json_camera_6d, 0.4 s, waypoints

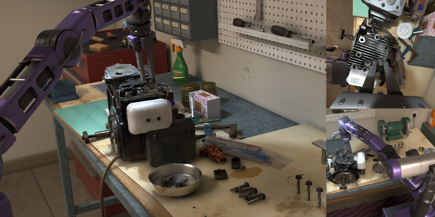R -49 -105 1554, 13 90 42, 85 -32 41, 21. Camera 663, -7 -94 -32
{"arm": {"position": [-0.049, -0.105, 1.554], "rotation": [-0.506, -0.306, 0.806, 0.853, -0.318, 0.415], "gripper": 0.021}}

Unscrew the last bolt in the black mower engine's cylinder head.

{"arm": {"position": [-0.050, -0.105, 1.555], "rotation": [-0.039, -0.421, 0.906, 0.990, -0.136, -0.021], "gripper": 0.000}}
